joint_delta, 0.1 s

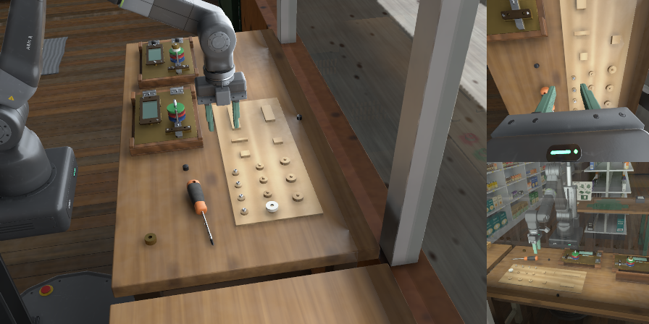R joints -1 36 82 1 62 -89, 568 -54 139, 0 1 -100, 100 0 0, 48. Torso joints 503. Base. Camera 479 -1080 815, 10 79 -61, 99 -16 -4

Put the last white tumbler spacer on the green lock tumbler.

R553535440497523449500 B500500500
